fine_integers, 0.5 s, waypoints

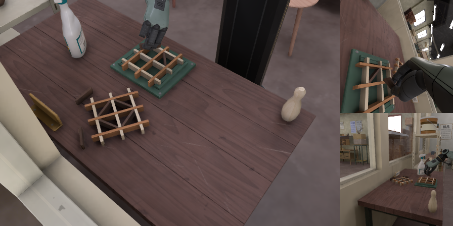R 383 -197 99, 33 -31 -89, 78 62 7, 3, tips 20 45 148, 31 66 150, 9 68 149, -14 52 67. Base. Camera 1016 297 777, -50 -33 -80, -53 85 -2
38267,-19674,9905,11920,24102,-1921,263,1975,4483,14798,3149,6556,14984,865,6755,14918,-1378,5221,6687,0,0,0

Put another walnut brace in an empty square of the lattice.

35794,-21264,7692,12007,24138,-2063,0,2443,7484,13495,2705,5057,14329,712,5385,14251,-1376,5225,6679,76,0,3
